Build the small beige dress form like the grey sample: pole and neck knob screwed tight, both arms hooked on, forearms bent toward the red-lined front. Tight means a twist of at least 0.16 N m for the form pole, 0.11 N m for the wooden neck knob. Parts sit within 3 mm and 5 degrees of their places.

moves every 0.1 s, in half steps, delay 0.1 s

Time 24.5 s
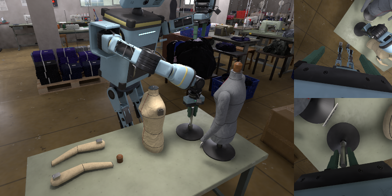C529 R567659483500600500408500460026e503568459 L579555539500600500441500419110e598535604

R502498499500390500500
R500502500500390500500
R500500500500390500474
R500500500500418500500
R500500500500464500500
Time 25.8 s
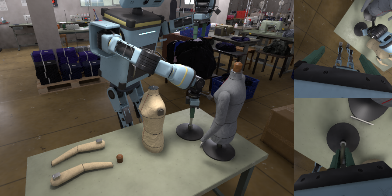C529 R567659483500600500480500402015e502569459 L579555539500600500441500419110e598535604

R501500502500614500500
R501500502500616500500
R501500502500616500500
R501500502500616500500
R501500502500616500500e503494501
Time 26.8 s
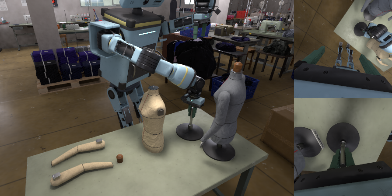C529 R567659483500600500433500575015e503568460 L579555539500600500441500419110e598535604

R503500501500616500500e503494501
R503500501500616500500
R503500501500616500500
R503500501500614500500
R503500501500616500500
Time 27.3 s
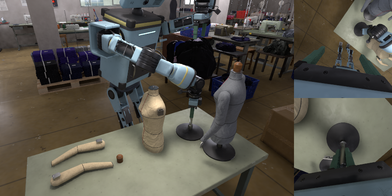C529 R567659483500600500537500593015e503567460 L579555539500600500441500419110e598535604

R503500501500616500500
R503500501500616500500e502494503
R502500499500616500500
R502500499500608500514
R502500499500566500511
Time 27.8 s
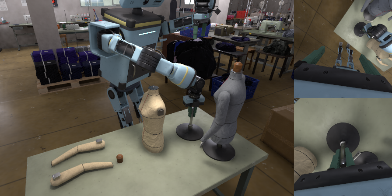C529 R567659483500600500600500508015e504567460 L579555539501600500441500419110e598535604

R502500499500522500500
R500500500500504500500
R500500500500492500500
R500500500500450500500
R500500500500406500500
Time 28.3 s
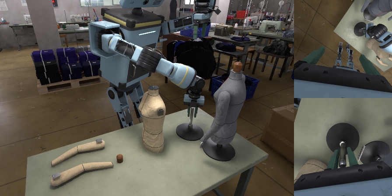C529 R568659483500600500598500481026e504567460 L579555539500600500441500419110e598535604

R499500498500388500500
R499500498500386500500
R500500500500386500500e501496502
R501500502500384500500
R501500502499384498500
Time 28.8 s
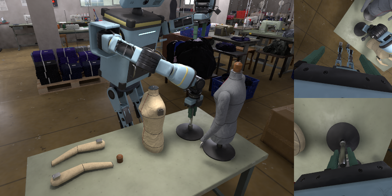C529 R567659483500600500569500573026e503567460 L579555539500600500441500419110e598535604

R498502501500384500500
R499500498500384500500
R500500500500384500500
R500500500500384500500
R500500500500384500500e503496501
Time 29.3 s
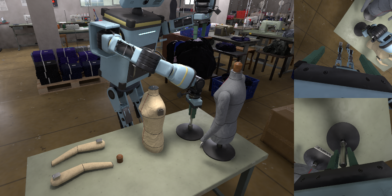C529 R567659483500600500465500594026e503568460 L579555539500600500441500419110e598535604

R500500500500386500500
R501500502500386500500
R500500500500384500500
R500500500500384500500
R500500500500384500500
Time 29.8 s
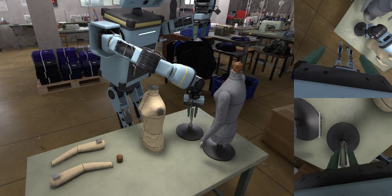C529 R567659483500600500401500510026e503568460 L579555539500600500441500419110e598535604

R500500500500384500500
R500500500500386500500e503496501
R500500500500384500500
R502498499500384500500
R500500500500392500474
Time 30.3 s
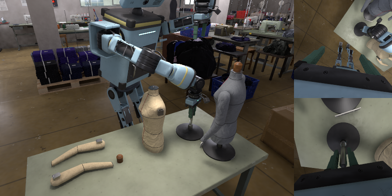C529 R567659483500600500446500416026e503568459 L579555539500600500441500419110e598535604

R500500500498432501500
hold
R500500500500498500500
R500500500500508500500
R500500500500550500500
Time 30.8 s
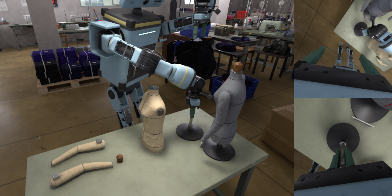C529 R567659483500600500495500400015e503568459 L579555539500600500441500419110e598535604

R500500500500594500500
R500500500500612500500e503496501
R501500502500616500500
R501500502500616500500
R501500502500614500500
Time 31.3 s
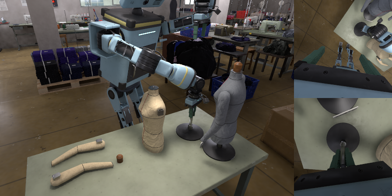C529 R567659483500600500424500435015e503568459 L579555539500600500441500419110e598535604

R501500502500616500500
R501500502500616500500e502496503
R501500502500616500500
R501500502500616500500
R503500501500616500500
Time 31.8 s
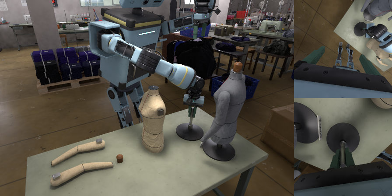C529 R567659483500600500408500539015e503568460 L579555539501600500441500419110e598534604

R503500501500616500500
R503500501500616500500e503494501
R503500501500616500500
R503500501500616500500
R503500501500616500500
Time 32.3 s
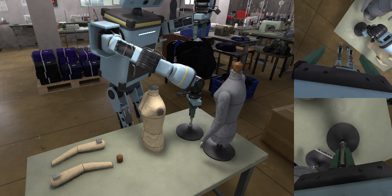C529 R567660483500600500494500600015e503567460 L579555539500600500441500419110e598535604

R503500501500616500500
R504500500500616500500
R504500500500616500500e504494502
R502500499500616500500
R502500499500616500500
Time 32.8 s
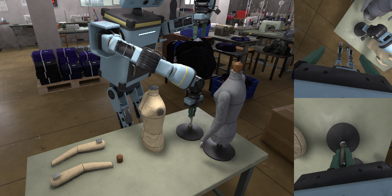C529 R567660483500600500587500550015e503567460 L579555539500600500441500419110e598535604

R502500499500608500514
R502500499500568500511
hold
hold
hold
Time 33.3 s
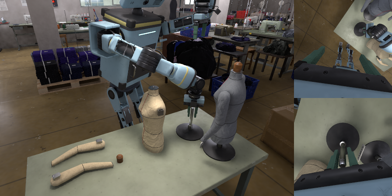C529 R568660483500600500598500478026e504567460 L579555539500600500441500419110e598535604

hold
R500500500500450500500
R500500500500402500500
R499500498500386500500
R500500500499384498500e501496502
R500500500500382500500
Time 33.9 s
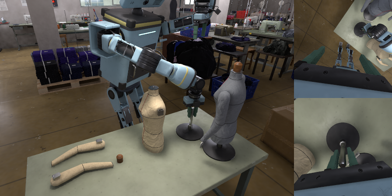C529 R567660483500600500593500536026e503568460 L579555539500600500441500419110e598535604

R500500500500384500500
R498504501500384500500
R500500500500384500500
R500498500500384500500
R500500500500384500500
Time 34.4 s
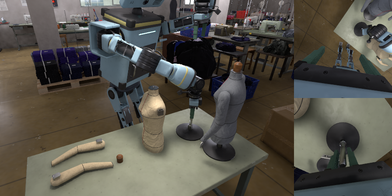C529 R567660483500600500508500600026e503568460 L579555539500600500441500419110e598535604

R500500500500386500500e503496501
R502500499500384500500
R503500501500384500500
R500500500500384500500
R500500500500384500500
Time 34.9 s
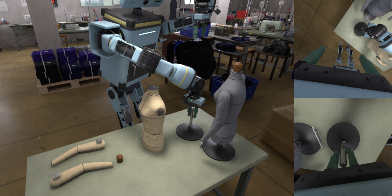C529 R568660483500600500414500552026e503568460 L579555539500600500441500419110e598535604

R500500500500384500500
R500500500500384500500
R500500500500384500500e501496502
R500500500500384500500
R500498500500384500500
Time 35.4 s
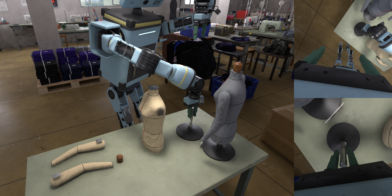C529 R567660483500600500416500446026e503568460 L579555539500600500441500419110e598535604

R498502501500384500500
R500500500500392500474
R500500500498434501500
R500500500500478500500
R500500500500496500500
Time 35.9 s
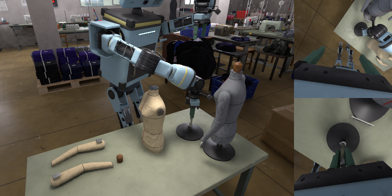C529 R567660483500600500495500400015e502569460 L579555539500600500441500419110e598535604

R500500500500508500500
R500500500500550500500
R501500502500594500500e505494502
R500500500500612500500
R501500502500616500500
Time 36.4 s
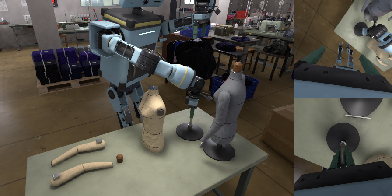C529 R567660483500600500461500408015e503568460 L579555539500600500441500419110e598535604

R501500502500616500500
R501500502500616500500
R501500502500614500500
R501500502500614500500e501496502
R501500502502616499500
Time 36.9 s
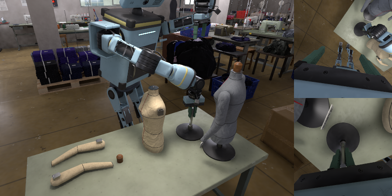C529 R567660483500600500400500494015e503569460 L579555538500600500441500419110e598535604

R501500502502616499500
R503500501500616500500
R503500501500616500500
R503500501500616500500e503494501
R503500501500616500500
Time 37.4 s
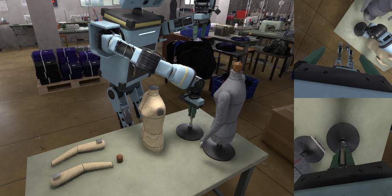C529 R567660483500600500450500587015e503568460 L579555539500600500441500419110e598535604

R503500501500618500500
R503500501500616500500
R503500501499616498500
R503500501499616498500
R503500501500616500500e502494503
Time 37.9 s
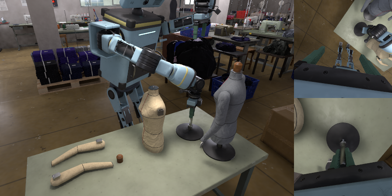C529 R567660483500600500556500583015e503568460 L579555539500600500441500419110e598535604

R502500499500616500500
R502500499500618500500
R503500501500610500500
R503500501500568500500
R502500499500526500500
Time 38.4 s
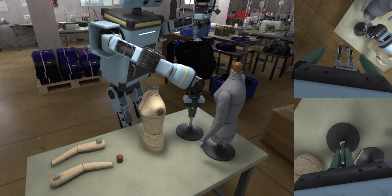C529 R567660483500600500600500491015e503567460 L579555539500600500441500419110e598535604

R502500499
hold
R502500499500502500515
hold
hold
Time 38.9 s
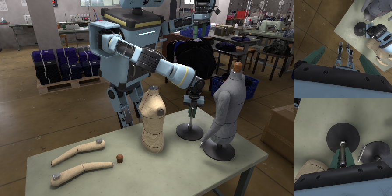C529 R567660483500600500598500479020e503567460 L579555539500600500441500419110e598535604

hold
R499498498500500500529
R500486500
R500470500
R499442498500498500500
